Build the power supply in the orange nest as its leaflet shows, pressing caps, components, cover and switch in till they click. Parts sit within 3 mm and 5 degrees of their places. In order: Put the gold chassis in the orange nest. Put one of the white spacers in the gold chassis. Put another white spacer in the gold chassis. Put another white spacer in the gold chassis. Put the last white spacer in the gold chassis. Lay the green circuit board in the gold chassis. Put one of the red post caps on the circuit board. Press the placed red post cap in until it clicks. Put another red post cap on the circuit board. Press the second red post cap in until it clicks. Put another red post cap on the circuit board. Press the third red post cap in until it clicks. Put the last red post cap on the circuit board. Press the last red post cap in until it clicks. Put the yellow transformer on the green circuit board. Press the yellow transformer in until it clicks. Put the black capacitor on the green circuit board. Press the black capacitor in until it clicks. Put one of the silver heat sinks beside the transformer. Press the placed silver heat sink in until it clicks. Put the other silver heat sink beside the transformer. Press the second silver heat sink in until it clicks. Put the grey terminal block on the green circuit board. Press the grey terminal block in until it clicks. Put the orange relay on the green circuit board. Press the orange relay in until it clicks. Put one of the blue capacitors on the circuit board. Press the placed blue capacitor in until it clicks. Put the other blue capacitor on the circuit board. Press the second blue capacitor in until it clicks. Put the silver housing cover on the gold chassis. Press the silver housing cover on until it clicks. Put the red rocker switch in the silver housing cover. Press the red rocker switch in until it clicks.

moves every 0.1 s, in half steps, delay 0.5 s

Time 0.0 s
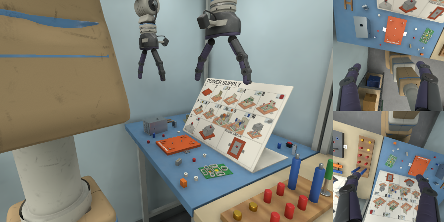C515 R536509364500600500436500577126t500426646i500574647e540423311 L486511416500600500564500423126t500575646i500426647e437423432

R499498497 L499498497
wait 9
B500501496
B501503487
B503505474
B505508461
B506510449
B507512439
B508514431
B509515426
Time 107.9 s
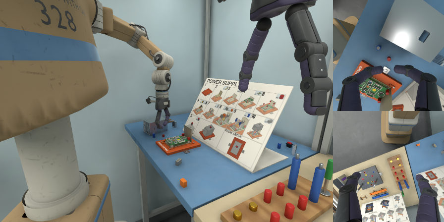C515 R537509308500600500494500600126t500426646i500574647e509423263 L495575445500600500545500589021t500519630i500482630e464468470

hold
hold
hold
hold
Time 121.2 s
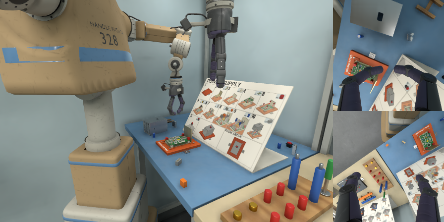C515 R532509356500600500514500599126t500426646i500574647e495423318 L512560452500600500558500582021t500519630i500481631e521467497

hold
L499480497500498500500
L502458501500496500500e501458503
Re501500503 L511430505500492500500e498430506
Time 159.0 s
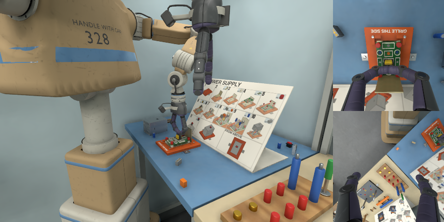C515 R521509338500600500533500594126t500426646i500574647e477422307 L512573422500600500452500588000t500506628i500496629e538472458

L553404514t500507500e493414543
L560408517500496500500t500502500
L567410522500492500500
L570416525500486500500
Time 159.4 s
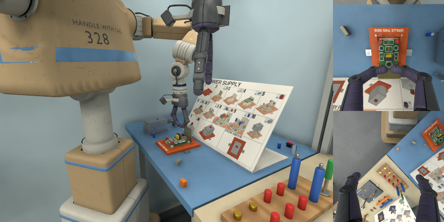C515 R521509338500600500533500594126t500426646i500574647e477422307 L516561423500600500452500588016t500518630i500485630e539463461

L574418531502478501500
L575424534502472501500e479454530
L577428534503466499500e478450521
L579434540501464498500e480458511
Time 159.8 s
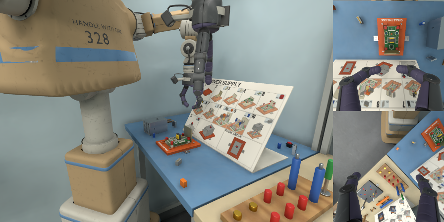C515 R521509338500600500533500594126t500426646i500574647e477422307 L529542426500600499450501587031t500524630i500477631e536446473

L583438546501462498500
L584448553501460498500
L581456560503458499500e494478489
L578472567503458499500e498484484
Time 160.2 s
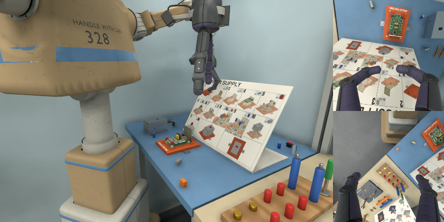C515 R521509338500600500533500594126t500426646i500574647e477422307 L543528432499600499437500577031t500524630i500477631e533439480

L577488574503456499500
L565514577503456499500
L551538580503458497500
L534562579502458496500
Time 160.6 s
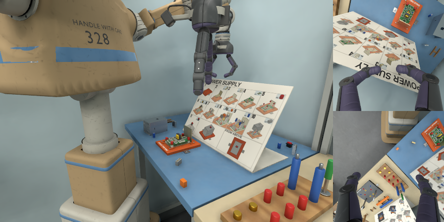C515 R521509338500600500533500594126t500426646i500574647e477422307 L562516443499600499417500556031t500524630i500477631e529432484

L517576574501458498500
L503588566501458498500
L490594559503458499500
L482596549503460499500
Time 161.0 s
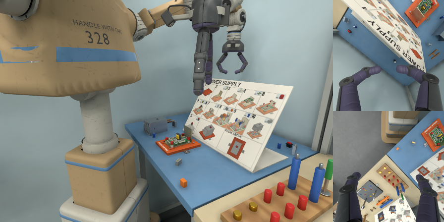C515 R521509338500600500533500594126t500426646i500574647e477422307 L579517460499600500403499523031t500524630i500477631e530434482

L478598543501462498500e497574533
L473598539501466498500e494578530
L469600537501468498500e490574524
L472592525501474498500
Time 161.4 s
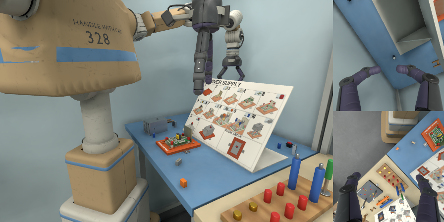C515 R521509338500600500533500594126t500426646i500574647e477422307 L581536475499600500400499493031t500524630i500477631e532447489

L476578516499480497500
L484558506499488497500
L490538502
L496518498
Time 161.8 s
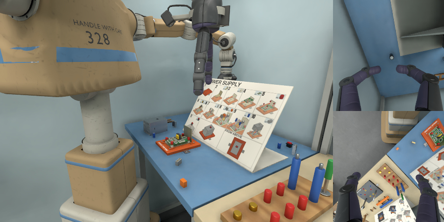C515 R521509338500600500533500594126t500426646i500574647e477422307 L577557484499600500405499467031t500524630i500477631e530462496

hold
hold
L496494498500500500500
hold
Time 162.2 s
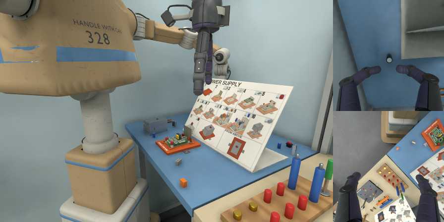C515 R521509338500600500533500594126t500426646i500574647e477422307 L574571487500600500409500458031t500524630i500477631e529470496

hold
hold
hold
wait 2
L496498498
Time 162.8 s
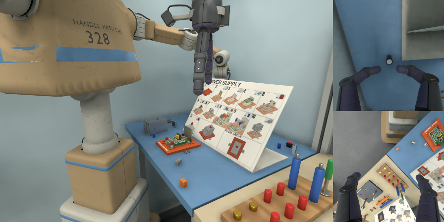C515 R521509338500600500533500594126t500426646i500574647e477422307 L574572486500600500409500458031t500524630i500477631e529471496

L497504497
L496512494
L495520496
L494528498
L496526498
L496522498t500493500i500505500
L496514498
L496510498i500505500
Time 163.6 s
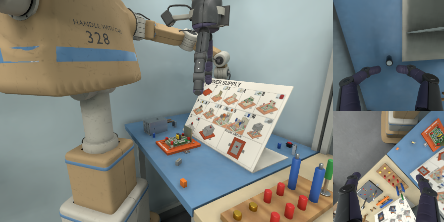C515 R521509338500600500533500594126t500426646i500574647e477422307 L574574486500600500409500458031t500524630i500477631e530472495

Li500505500
Lt500499500i500505500
Lt500498500i500505500
Lt500502499i500501499
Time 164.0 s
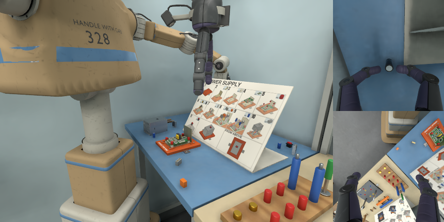C515 R521509338500600500533500594126t500426646i500574647e477422307 L574580486500600500409500458026t500521631i500478631e530477492

Lt500499498i500503498
Lt500497497i500506496
L496498498t500495497i500507496
Lt500496498i500506497
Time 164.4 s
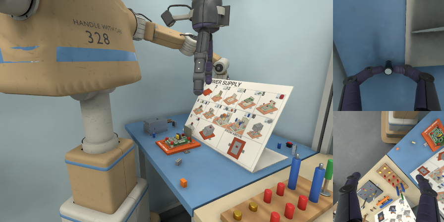C515 R521509338500600500533500594126t500426646i500574647e477422307 L574582486500600500409500458017t500517631i500484631e530477491

L496498498t500495498i500507497
Li500507498
hold
hold
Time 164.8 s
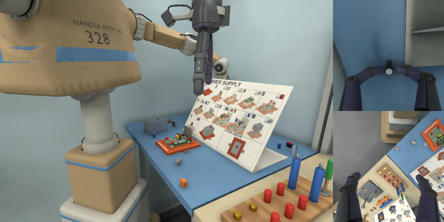C515 R521509338500600500533500594126t500426646i500574647e477422307 L574582486500600500409500458016t500517629i500485630e530477491

hold
hold
L494496498
hold
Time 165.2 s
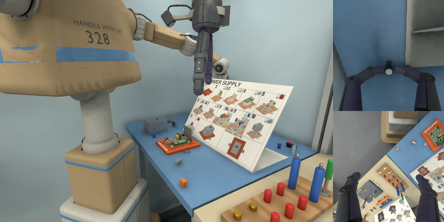C515 R521509338500600500533500594126t500426646i500574647e477422307 L574582486500600500409500458014t500516629i500486630e530478491

L494496500
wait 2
L496496498
L496492498
L496486498
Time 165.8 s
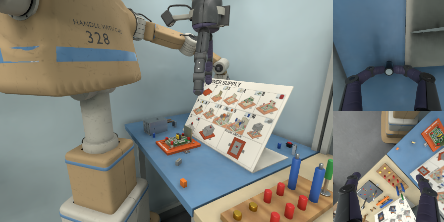C515 R521509338500600500533500594126t500426646i500574647e477422307 L574582486500600500409500458014t500517629i500486630e530478491

L496474498500502500500
L494462498
L497438497500506500500
L500410496500512500500e499440517
L501390492500518500500e502432516
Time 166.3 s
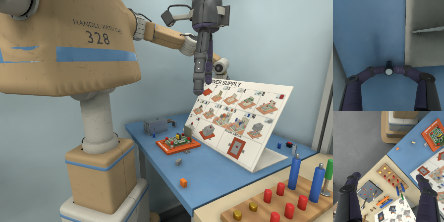C515 R521509338500600500533500594126t500426646i500574647e477422307 L574582486500600500409500458014t500517629i500486630e530477492

L503384488501522503500
L507380483501524503500
L508384475500524500500
L510384472500526500500
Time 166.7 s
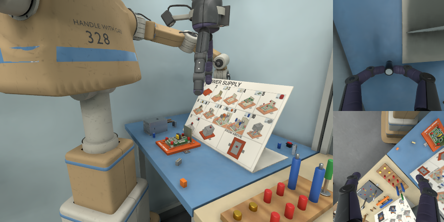C515 R521509338500600500533500594126t500426646i500574647e477422307 L574574486500600500408500460014t500517629i500486630e529472495

L509386467501528503500e511436463
L506392459501526503500e511430453
L506390450500528500500e506422448
L496400442500528500500i500508496e505430446
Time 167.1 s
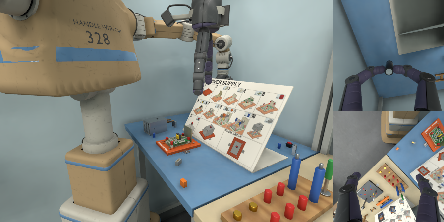C515 R521509338500600500533500594126t500426646i500574647e477422307 L576548483500600500403500476014t500517629i500486630e528455499

L487410434502530501500e498436447
L470436427502528501500e494446456
L453462420499528502500e492460473
L438490420499528502500e496482490
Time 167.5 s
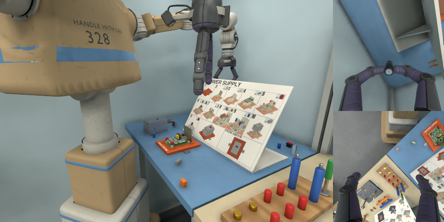C515 R521509338500600500533500594126t500426646i500574647e477422307 L578525475500600500400500496014t500517629i500486630e529441492

L425516425499530502500
L416536432499530502500
L412548437497532501500
L411554443497532501500e511518494
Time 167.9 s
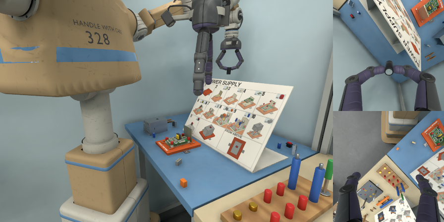C515 R521509338500600500533500594126t500426646i500574647e477422307 L575509461500600500402500517014t500517629i500486630e526428485

L413558448497530501500e515522485
L412564452499530502500e523532477
L415566455499528502500
L418570459497526501500
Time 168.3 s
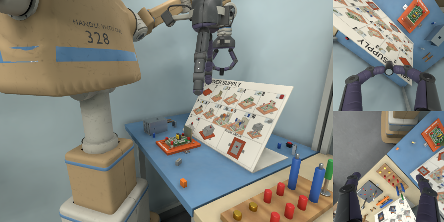C515 R521509338500600500533500594126t500426646i500574647e477422307 L559514446500600501408500539014t500517629i500486630e527430487

L419574461497526501500
L424582464500526500500
L433588468500526500500
L450590475497522501500
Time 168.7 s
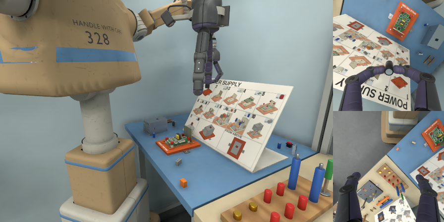C515 R521509338500600500533500594126t500426646i500574647e477422307 L541527436500600501419499558014t500517629i500486630e531435482

L465596481497520501500e513576453
L477592488498516499500e508578471
L487576495498512499500e500582494
L494556500498508499500
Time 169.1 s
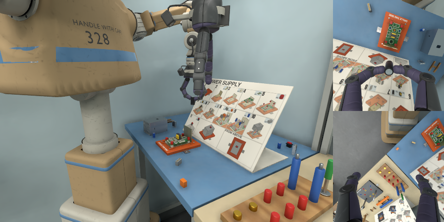C515 R521509338500600500533500594126t500426646i500574647e477422307 L525544429500600501431499573014t500517629i500486630e537447469

L497540501
L498524499
hold
hold
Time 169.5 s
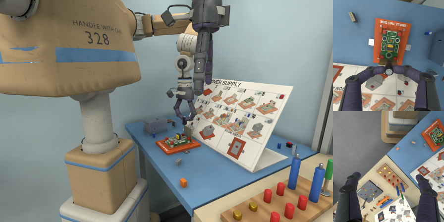C515 R521509338500600500533500594126t500426646i500574647e477423307 L519562425500600500441499581014t500517629i500486630e539459462

hold
L497498501
hold
hold
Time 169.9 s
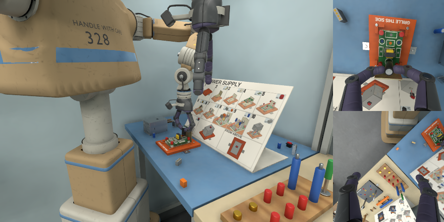C515 R521509338500600500533500594126t500426646i500574647e477423307 L518572425500600500444500583014t500517629i500486630e538469463

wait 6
L498502499
L498508499t500496499
L498510499
L498508499
L498506499
L496504500
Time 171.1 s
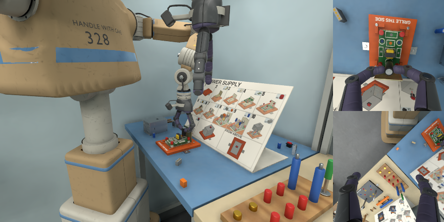C515 R521509338500600500533500594126t500426646i500574647e477423307 L518572425500600500444500583014t500517629i500486630e538470463

L496502500
L498504499
L498502499
hold
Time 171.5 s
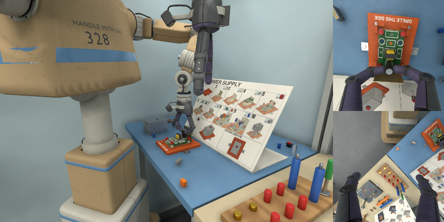C515 R521509338500600500533500594126t500426646i500574647e477423307 L519575425500600500444500583014t500517630i500486630e538471463

hold
Lt500497498i500505497
L497496501t500499499i500502499
Lt500501500i500499500
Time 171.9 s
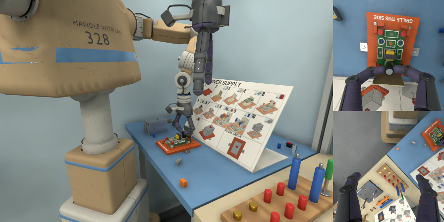C515 R521509338500600500533500594126t500426646i500574647e477423307 L519576425500600500444500583014t500517630i500487630e538472463

L498494499t500503500i500497500
L498484499t500504500i500496500
L500474500
L499474502t500501500i500497500
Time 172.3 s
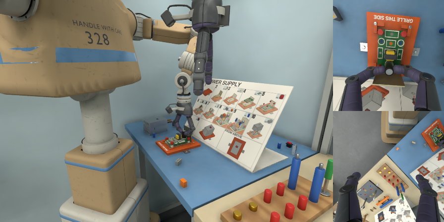C515 R521509338500600500533500594126t500426646i500574647e477423307 L518576425500600500444500583015t500517630i500486630e538472463

L497480501t500493500i500504501
Li500504501
hold
Lt500497500i500505500
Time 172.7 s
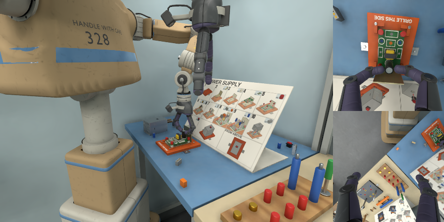C515 R521509338500600500533500594126t500426646i500574647e477423307 L519574425500600500444500583021t500521630i500483630e538471463

Lt500498500i500505500
Lt500498500i500505500
Lt500497500i500505500
Lt500496500i500505500
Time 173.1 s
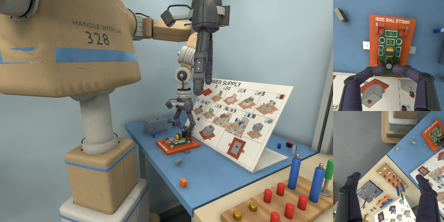C515 R521509338500600500533500594126t500426646i500574647e477423307 L519571425500600500444500583013t500515630i500485631e538469464

Lt500496500i500505500
Lt500496500i500504500
Lt500496500
Lt500496500
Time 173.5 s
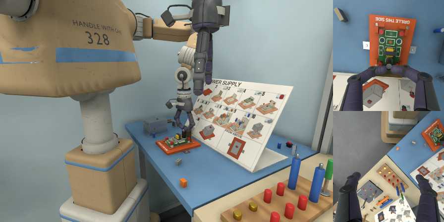C515 R521509338500600500533500594126t500426646i500574647e477423307 L519571425500600500444500583005t500512630i500490631e538469464

Lt500499498i500505497
Lt500499498
Lt500499498
hold
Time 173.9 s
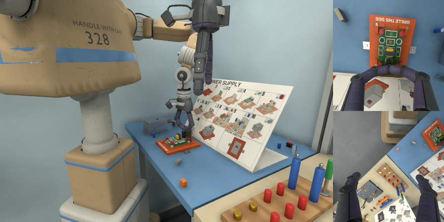C515 R521509338500600500533500594126t500426646i500574647e477423307 L519571425500600500444500583000t500507631i500494632e538469464

L500498500
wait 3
L497502501i500503498
L497506501
L496510500
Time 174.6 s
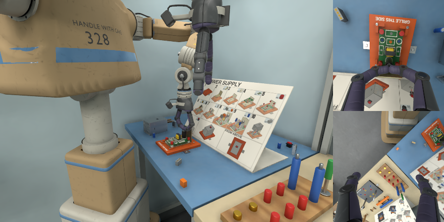C515 R521509338500600500533500594126t500426646i500574647e477423307 L519571425500600500444500583000t500508630i500495631e538469464

L496512500t500499499
L495518502t500489493i500517488
L497522503t500480486i500529475
L496524505t500476481i500534466
L496524505502500501500i500534468
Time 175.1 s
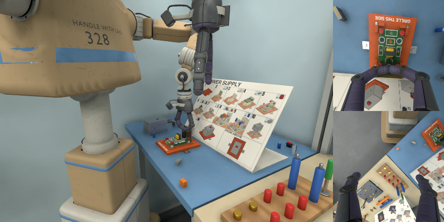C515 R521509338500600500533500594126t500426646i500574647e477423307 L519572425500600500444500583000t500508630i500495630e538469464

Lt500477483
Li500534469
hold
hold
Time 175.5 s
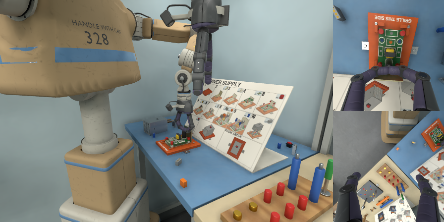C515 R521509337500600500533500594126t500426646i500574647e477423307 L519573425500600499444501583000t500507626i500496627e538471464

L494524504
hold
hold
hold
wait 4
